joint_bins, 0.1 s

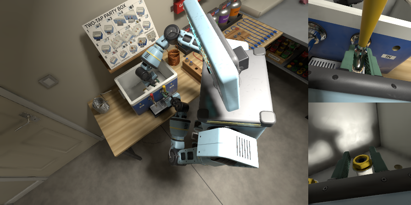R joints 113 27 -124 88 105 -84 -82, 456 -235 147, -27 -28 -92, -64 -66 39, 42. L joints 44 11 -79 117 -16 -61 -129, 363 -143 163, 69 -63 -36, -68 -73 -2, 23. Torso joints 497. Base. Camera 175 386 1079, 24 -42 -87, -96 -22 -16

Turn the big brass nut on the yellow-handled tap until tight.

130 146 130 147 113 153 134 98 128 128 128 128 128 128 128 0 128 128 128 128
